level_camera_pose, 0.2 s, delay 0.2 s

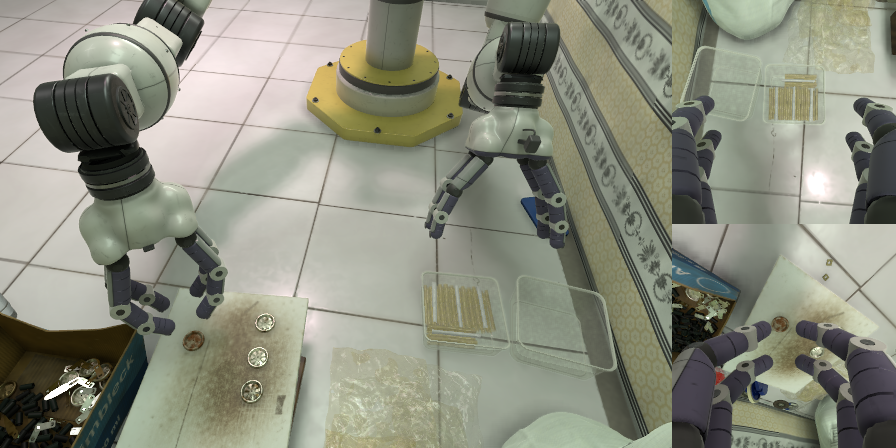R -252 600 349, 12 97 -21, 88 0 47, 35, tips 29 -30 234, 29 30 234, -29 30 234, -29 -31 234. L 330 595 527, -5 86 -51, -100 0 9, 202, tips 29 117 235, 29 -117 234, -29 -117 234, -29 117 234. Camera 806, 2 74 67, 100 -2 0
R437650337512597479588500547035t500500500i500500500m500500500r500500500 L582649382495586449400500509202t500500500i500500500m500500500r500500500

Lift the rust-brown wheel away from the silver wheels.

R437659337512597480588499547036 L582658381495586449400500509202
